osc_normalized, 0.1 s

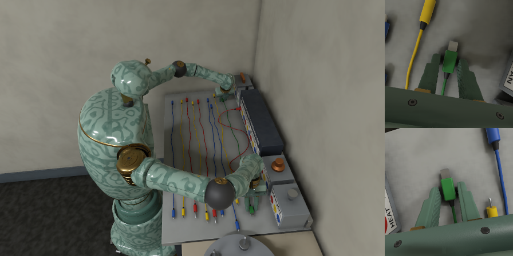R 516 -344 15, -7 -39 -92, -98 19 0, 26. L 642 422 15, 2 39 -92, 100 -5 0, 26. Base. Camera 217 -813 989, 12 72 -68, 97 -23 -7

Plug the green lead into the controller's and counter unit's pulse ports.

[0.000, 0.000, 0.002, 0.000, 0.000, 0.000, 1.00, 0.000, 0.000, 0.000, 0.000, 0.000, 0.000, 1.00, 0.000, 0.000, 0.000]
